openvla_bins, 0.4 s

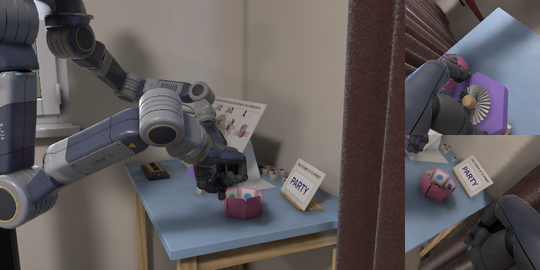R 37 117 687, 19 91 36, 63 -39 67, 0, tips 21 44 80, 18 48 125, 6 43 74, -10 40 66, -22 39 60. L 9 101 1025, -3 98 20, -26 -20 94, 92, tips 15 8 124, 23 -100 126, 7 -99 126, -10 -41 56, -22 -41 51. Base. Camera 369, -2 -98 -18

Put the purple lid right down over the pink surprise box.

128 128 128 128 128 128 0 128 128 128 128 128 128 128 128 128 128 128 128 128 128 128 174 123 73 130 90 134 203 128 128 128 128 128 128 128 128 128 128 127 127 128 128 128 128 128 128
